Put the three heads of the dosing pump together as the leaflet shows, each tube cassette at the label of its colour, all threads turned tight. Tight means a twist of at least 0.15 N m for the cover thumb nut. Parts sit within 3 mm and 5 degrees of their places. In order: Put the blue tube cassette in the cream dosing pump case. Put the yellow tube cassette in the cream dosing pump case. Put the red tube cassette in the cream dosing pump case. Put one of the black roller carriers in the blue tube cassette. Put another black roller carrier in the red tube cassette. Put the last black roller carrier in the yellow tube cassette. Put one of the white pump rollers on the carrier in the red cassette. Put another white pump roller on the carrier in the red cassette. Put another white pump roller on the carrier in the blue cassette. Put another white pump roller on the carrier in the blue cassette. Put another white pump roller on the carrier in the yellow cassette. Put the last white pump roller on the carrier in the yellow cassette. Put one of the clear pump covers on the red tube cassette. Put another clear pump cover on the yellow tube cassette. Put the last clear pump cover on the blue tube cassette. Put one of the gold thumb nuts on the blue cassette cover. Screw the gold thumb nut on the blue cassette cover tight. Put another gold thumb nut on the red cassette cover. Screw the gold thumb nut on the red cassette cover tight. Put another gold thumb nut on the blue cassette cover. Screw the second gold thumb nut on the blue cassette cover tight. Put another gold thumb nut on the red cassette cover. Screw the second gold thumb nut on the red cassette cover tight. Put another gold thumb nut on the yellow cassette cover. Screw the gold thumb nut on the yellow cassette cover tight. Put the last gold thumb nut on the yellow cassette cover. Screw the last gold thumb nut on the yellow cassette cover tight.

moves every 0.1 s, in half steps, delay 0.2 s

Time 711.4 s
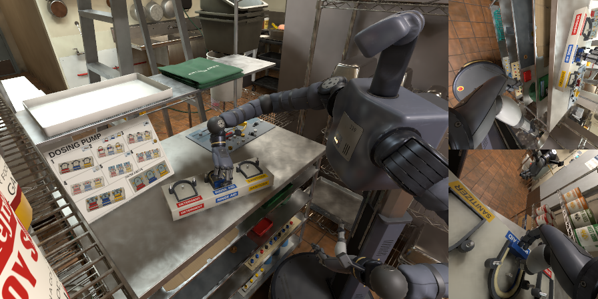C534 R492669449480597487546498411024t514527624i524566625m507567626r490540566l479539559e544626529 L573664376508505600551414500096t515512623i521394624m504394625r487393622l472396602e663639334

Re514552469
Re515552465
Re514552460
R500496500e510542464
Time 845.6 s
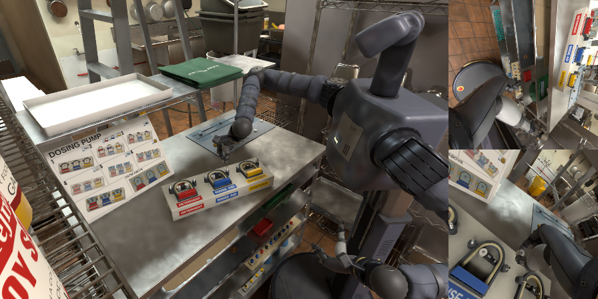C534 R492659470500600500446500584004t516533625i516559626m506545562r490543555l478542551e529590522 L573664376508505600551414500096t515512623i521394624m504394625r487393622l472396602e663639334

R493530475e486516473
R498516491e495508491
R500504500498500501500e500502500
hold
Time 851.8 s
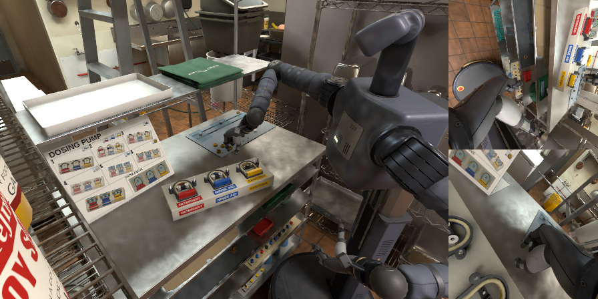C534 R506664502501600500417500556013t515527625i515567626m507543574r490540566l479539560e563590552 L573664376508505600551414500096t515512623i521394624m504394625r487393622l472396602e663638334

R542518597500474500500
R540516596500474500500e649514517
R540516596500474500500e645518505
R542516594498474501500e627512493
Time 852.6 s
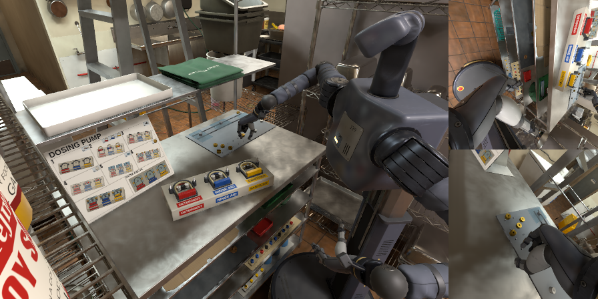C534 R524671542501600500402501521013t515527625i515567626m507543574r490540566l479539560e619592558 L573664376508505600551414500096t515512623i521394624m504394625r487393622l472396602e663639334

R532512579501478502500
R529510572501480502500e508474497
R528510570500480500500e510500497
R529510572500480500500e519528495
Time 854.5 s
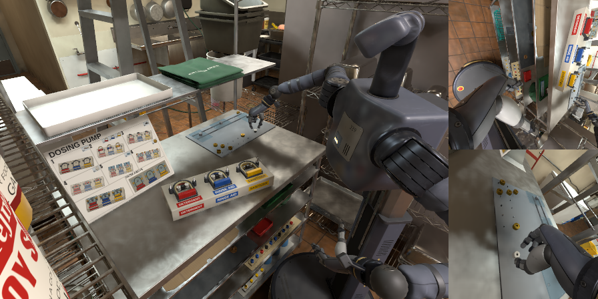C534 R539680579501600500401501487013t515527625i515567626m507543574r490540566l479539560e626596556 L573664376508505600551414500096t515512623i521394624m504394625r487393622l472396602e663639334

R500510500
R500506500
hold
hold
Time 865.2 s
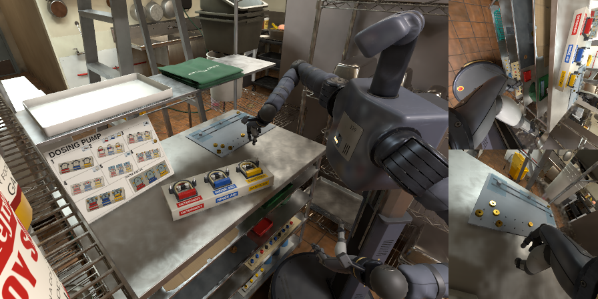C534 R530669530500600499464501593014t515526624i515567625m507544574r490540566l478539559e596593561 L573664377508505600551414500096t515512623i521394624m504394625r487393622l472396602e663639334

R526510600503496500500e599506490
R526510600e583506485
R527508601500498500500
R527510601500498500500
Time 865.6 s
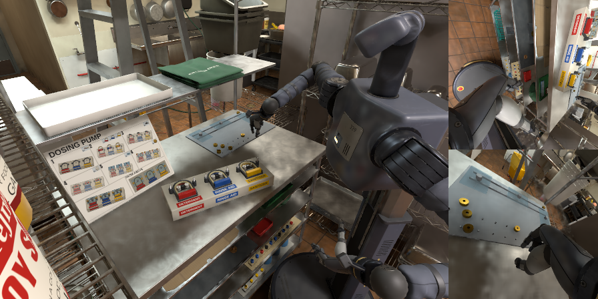C534 R536671552500600500462500592014t515526624i515567625m507544574r490540566l478539559e617594559 L573664376508505600551414500096t515512623i521394624m504394625r487393622l472396602e663639334

R526510600501496502500
R527508598
R526508600501498502500e528498490
R527510601500498500500e518500493
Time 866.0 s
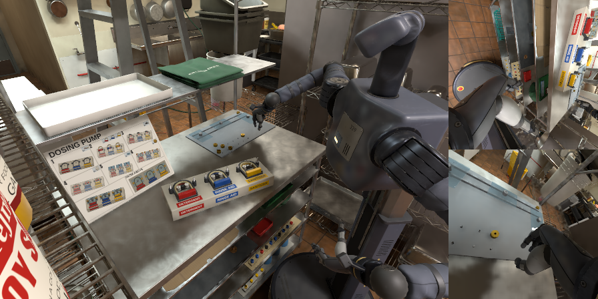C534 R543674577500600499459501591014t515526624i515567625m507544574r490540566l478539559e627592556 L573664376508505600551414500096t515512623i521394624m504394625r487393622l472396602e663639334

R526510600500498500500e506500498
R526510600503498500500
R524508588503498500500
R519504569501498502500
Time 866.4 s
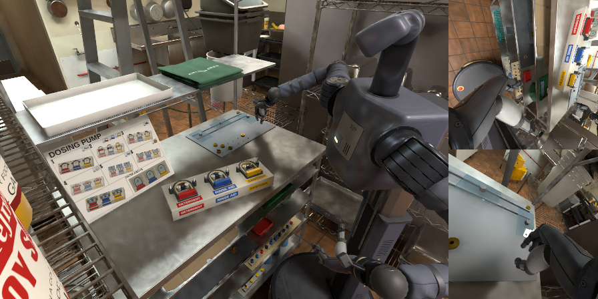C534 R548676597500600499458501591014t515526624i515567625m507544574r490540566l478539559e628592555 L573665376508505600551414500096t515512623i521394624m504394625r487393622l472396602e663639334

R511502543
R505500519
hold
hold
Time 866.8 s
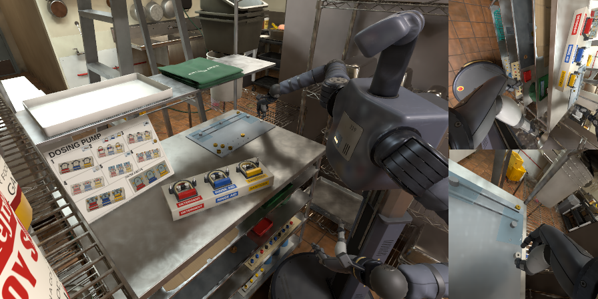C534 R551677610500600500457500590014t515526624i515567625m507544574r490540566l478539559e626591556 L573664376508505600551414500096t515512623i521394624m504394625r487393622l472396602e663639334

hold
hold
hold
hold
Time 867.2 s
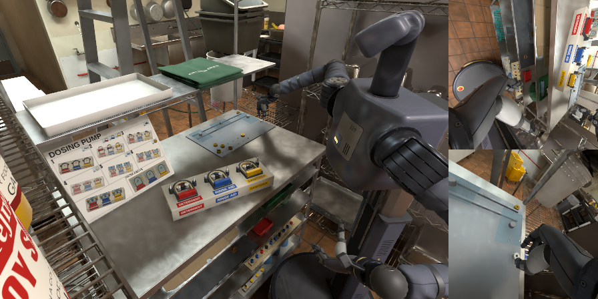C534 R551677610500600500457500590014t515526624i515567625m507544574r490540566l478539559e626591556 L573664376508505600551414500096t515512623i521394624m504394625r487393622l472396602e663639334

R502512499499498498500
R504522499
R504526499
R502522499
R500516500
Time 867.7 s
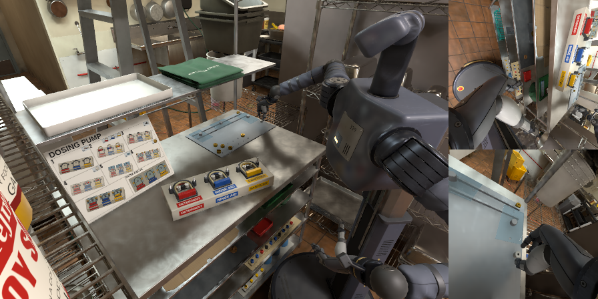C534 R552681610500600499456501590014t515526624i515567625m507544574r490540566l478539559e625591556 L573664376508505600551414500096t515512623i521394624m504394625r487393622l472396602e663639334

R500512500
R500506500
hold
hold
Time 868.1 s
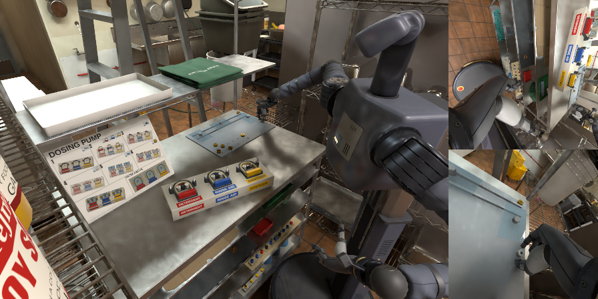C534 R552683610500600500456500590014t515526624i515567625m507544574r490540566l478539559e623592557 L573664376508505600551414500096t515512623i521394624m504394625r487393622l472396602e663639334

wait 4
Rt500504500i500495500
hold
Rt500504500i500494500
Rt500504500i501494500
Rt500504500i501494500
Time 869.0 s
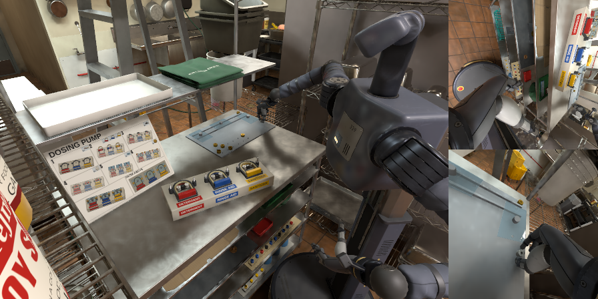C534 R552683610500600500456500590007t515530624i515562626m507544574r490540566l478539559e623592557 L573664376508505600551414500096t515512623i521394624m504394625r487393622l472396602e663639334

Rt500504500i501494500
Rt501503499i501496498m500500499
Rt501507498i501492497m500500497r500501498l501501498
Rt501509497i501491496r500500497
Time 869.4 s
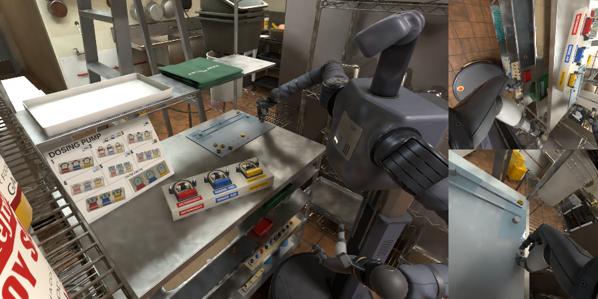C534 R552683610500600500456500590005t515531625i516559626m507544574r490540566l478539559e623592557 L573664376508505600551414500096t515512623i521394624m504394625r487393622l472396602e663639334

Rt500510497i501491497m500500497r500500497l501501497
R500492500m500500497r500500497
R500480500t501510497m500500497r500500497l500500498
R492476486m500500497r500500497l500500498
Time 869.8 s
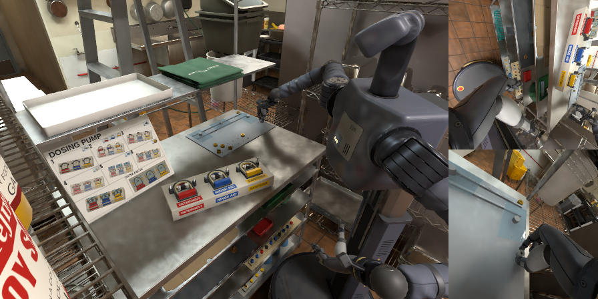C534 R552682610500600500456500590004t515532624i516558625m507544570r490540562l479540556e624592557 L573664376508505600551414500096t515512623i521394624m504394625r487393622l472396602e663639334

R477484465
R461490441500498500500t501509498m500500497r500501497l500501498e502510499
R449490423500496500500
R443490415m500500497r500501498l500501498
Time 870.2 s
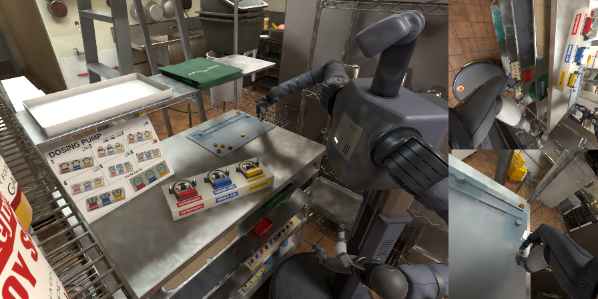C534 R546679600500600500455500589004t515532624i516558625m507544567r490540559l478541554e625592556 L573664376508505600551414500096t515512623i521394624m504394625r487393622l472396602e663639334

R440490412500498500500
R442490411500496500500m500500497r500501498l500501498
R443488410
R446488410499498498500
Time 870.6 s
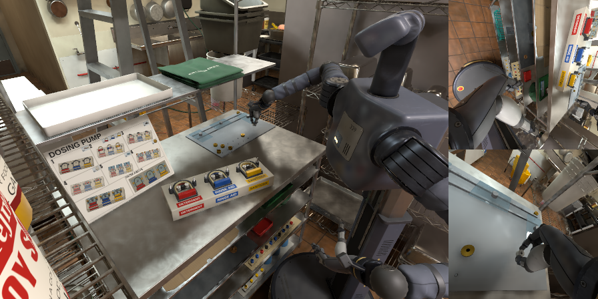C534 R533677581500600500453500588004t515532624i516558625m507544564r490541557l478542552e619593558 L573664376508505600551414500096t515512623i521394624m504394625r487393622l472396602e663639334

R449490407499496498500m500501499r499502499e448506508
R455490405
R461488403500498500500
R467488401500496500500
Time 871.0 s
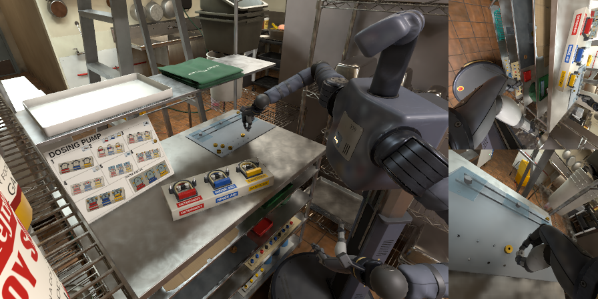C534 R523674561500600500452500588004t515532624i516558625m507545562r490543555l478542551e608593560 L573664376508505600551414500096t515512623i521394624m504394625r487393622l472396602e663639334

R470488398
R476486396
R483486396499496498500
R492486397
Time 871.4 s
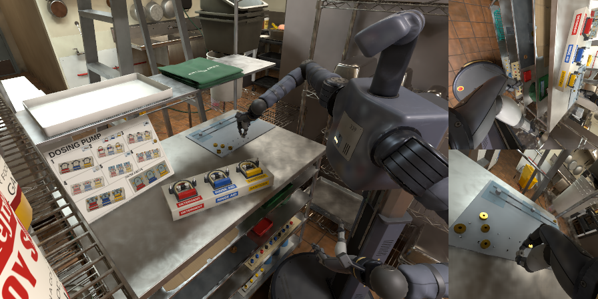C534 R517671538500600500450500587004t515532624i516558625m507545562r490543555l478542551e592592560 L573664376508505600551414500096t515512623i521394624m504394625r487393622l472396602e663639334

R496488396498496501500
R503488395e414496479
R509486396499498498500e406490472
R513486398499496498500
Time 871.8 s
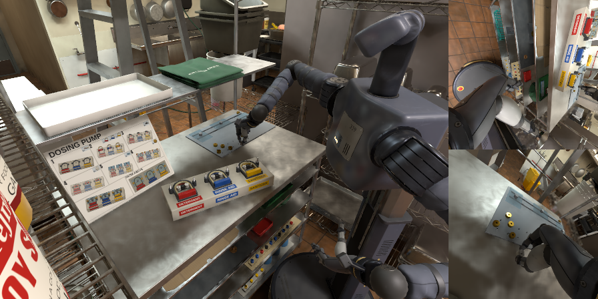C534 R516669518500600500448500585004t515532624i516558625m507545562r490543555l478542551e575592557 L573664376508505600551414500096t515512623i521394624m504394625r487393622l472396602e663639334

R517486397
R519488395500496500500
R519488398e398506430
R517492409499498498500e413508429
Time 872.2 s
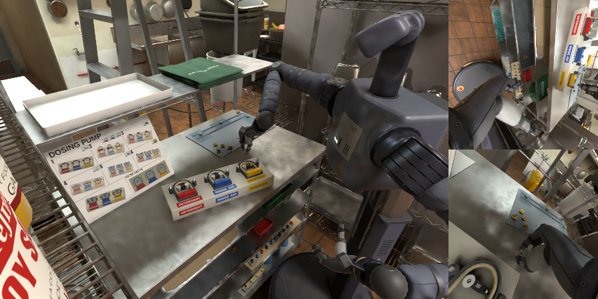C534 R520665495499600500446500584004t515532624i516558625m507545562r490543555l478542551e553592547 L573664376508505600551414500096t515512623i521394624m504394625r487393622l472396602e663639334

R514496428499498498500e433510435
R511500453
R505500481
hold
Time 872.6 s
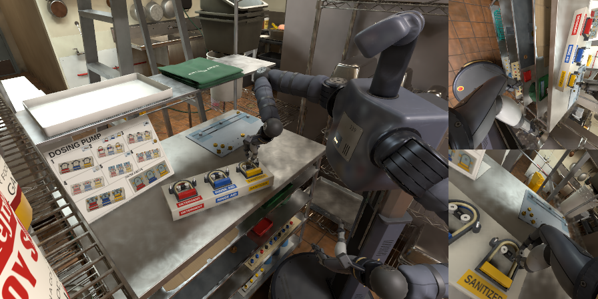C534 R523664478500600500445500583004t515532624i516558625m507545562r490543555l478542551e538593534 L573664376508505600551414500096t515512623i521394624m504394625r487393622l472396602e663639334

hold
hold
hold
hold
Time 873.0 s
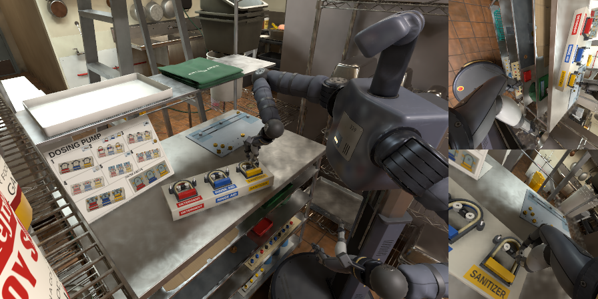C534 R523664479500600499445501583004t515532624i516558625m507545562r490543555l478542551e538594534 L573664376508505600551414500096t515512623i521394624m504394625r487393622l472396602e663639334

hold
R501504502502498499500
R501510502503498498500
R500512500
R500510500
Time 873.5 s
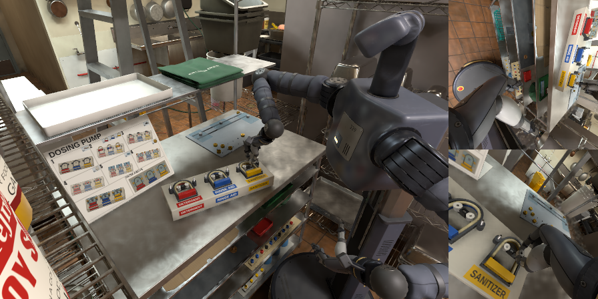C534 R523665479501600500444500583004t515532624i516558625m507545562r490543555l478542551e537594533 L573664376508505600551414500096t515512623i521394624m504394625r487393622l472396602e663639334

hold
R498500501
hold
R499500498
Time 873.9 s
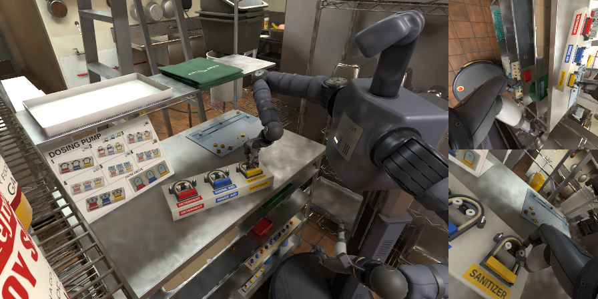C534 R523667479501600501444500583004t515532624i516558625m507545562r490543555l478542551e537595533 L573664376508505600551414500096t515512623i521394624m504394625r487393622l472396602e663639334

R500500497
R503500498
R503500500
R502500503
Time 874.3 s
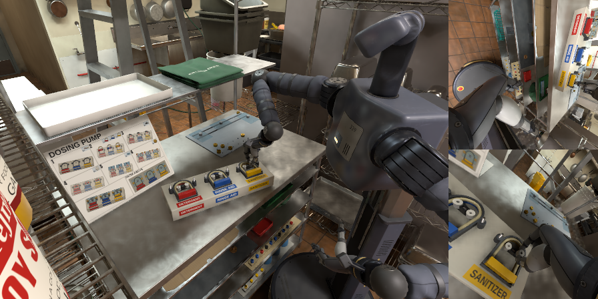C534 R523667479501600501444500583004t515532624i516558625m507545562r490543555l478542551e537595533 L573664376508505600551414500096t515512623i521394624m504394625r487393622l472396602e663639334

R500500503
R497502502t500510497
R497504500
R502504499
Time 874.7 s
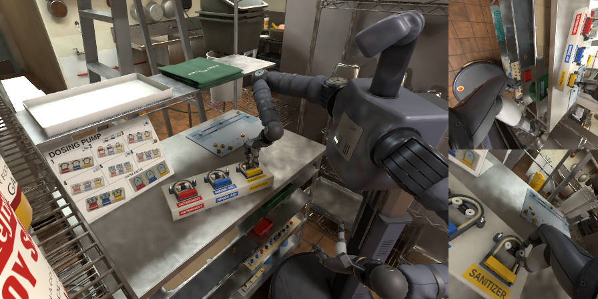C534 R523667479501600501444500583004t515532624i516558625m507545562r490543555l478542551e537595533 L573664376508505600551414500096t515512623i521394624m504394625r487393622l472396602e663639334

R502502499
hold
hold
R500506500
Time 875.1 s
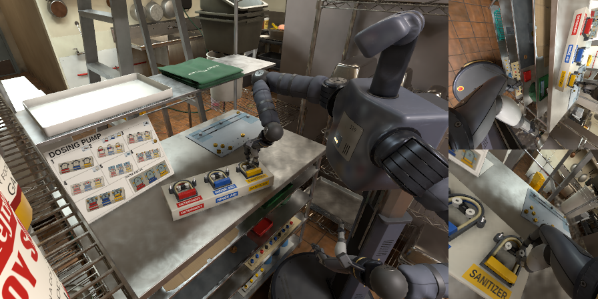C534 R523667479501600501444500583004t515533624i516559625m507545562r490543555l478542551e537595533 L573664376508505600551414500096t515512623i521394624m504394625r487393622l472396602e663639334

R500510500
R500510500
R502508499
hold
R500500500
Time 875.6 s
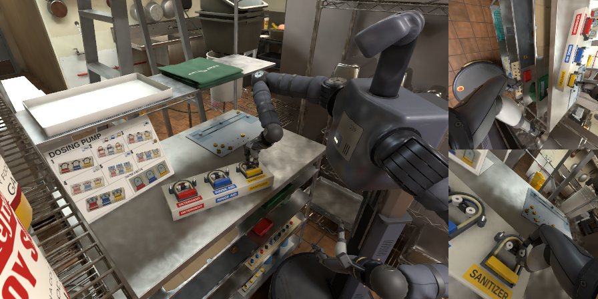C534 R523669479501600501444500583004t515533624i516559625m507545562r490543555l478542551e537597533 L573664376508505600551414500096t515512623i521394624m504394625r487393622l472396602e663639334

hold
hold
hold
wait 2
Rt501505499i501496499
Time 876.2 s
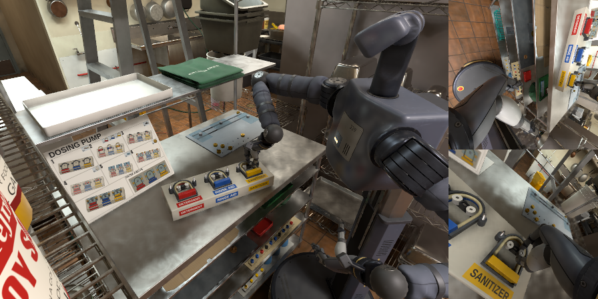C534 R523670479501600501444500583005t515532624i516559626m507545562r490543555l478542551e537597533 L573664376508505600551414500096t515512623i521394624m504394625r487393622l472396602e663639334

Rt500501500i500499500
Rt500498500i500501500
Rt500497500i500502500
Rt500496500i500504500
Rt500496500i499506500m500500502r500499502l500499501
Rt500498500m500497504r501496503l501498505
Ri499505500m500499505r500499505l500499503
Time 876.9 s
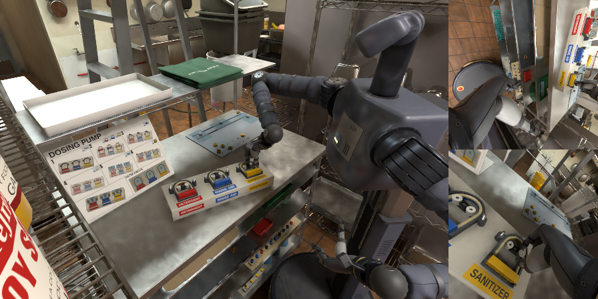C534 R523670479501600501444500583011t515528625i516562625m507545563r490543556l478542551e537597533 L573664376508505600551414500096t515512623i521394624m504394625r487393622l472396602e663639334

Ri499505500m499499508r500499504l501498505
Ri499505500r500500506l501499504
R500488503r500499505
R500464503i499505501m500500502r500500504
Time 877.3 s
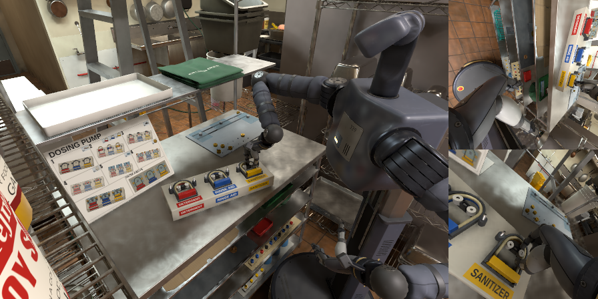C534 R523669479501600501444500583011t515527624i515564625m506543571r490540562l478539557e537596533 L573664376508505600551414500096t515512623i521394624m504394625r487393622l472396602e663639334

R500448500m500500502l500500501e504472505
R502448499i500499500m500500502l500500501e501468502
R502462499i500498500
R500482500i500497500
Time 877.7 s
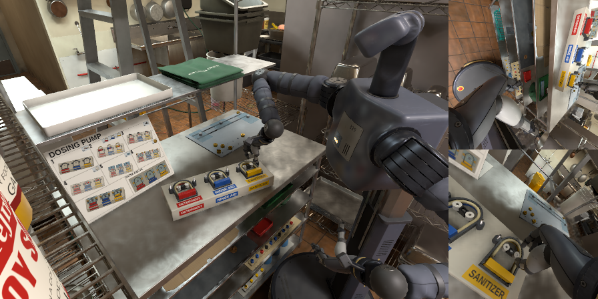C534 R523660479501600501444500583014t515527624i515569626m506543573r490540566l479539559e538591534 L573664376508505600551414500096t515512623i521394624m504394625r487393622l472396602e663639334

hold
hold
hold
Rt500499500i500502500m500500501
